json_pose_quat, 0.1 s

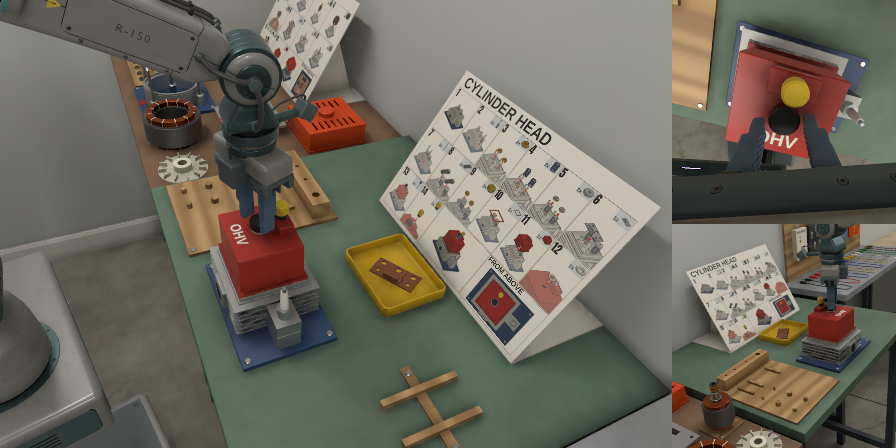R 440 -99 975, 0 0 -100, 16 -99 0, 36. Base. Camera 188 -606 1454, 46 59 -66, 81 -58 5
{"arm": {"position": [0.440, -0.099, 0.975], "rotation": [0.001, 0.997, 0.083, 0.002], "gripper": 0.036}, "base": [0.000, 0.000, 0.000]}

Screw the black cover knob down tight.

{"arm": {"position": [0.440, -0.101, 0.975], "rotation": [0.000, 0.963, 0.271, 0.002]}}
